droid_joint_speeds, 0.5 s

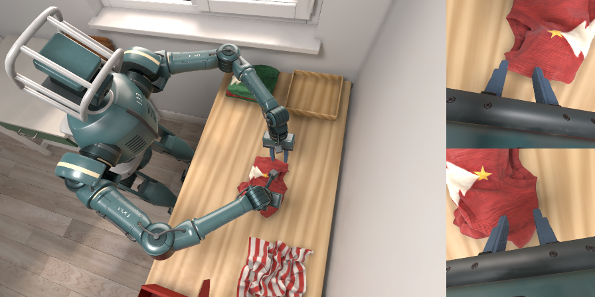R joints 88 22 -102 68 -79 58 -46, 591 -60 83, 14 33 -93, 99 -4 14, 40. L joints 83 28 -92 71 -86 64 -49, 592 97 85, 15 -32 -94, -99 -1 -15, 40. Torso joints 358. Base. Camera 627 -311 1045, -25 37 -89, 94 29 -14

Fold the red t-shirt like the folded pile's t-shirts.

[-0.07, -0.11, 0.01, -0.27, 0.03, 0.03, -0.14, 0.64, -0.05, -0.15, 0.00, -0.30, 0.03, 0.03, -0.17, 0.64, 0.000, 0.000, 0.000, 0.000]
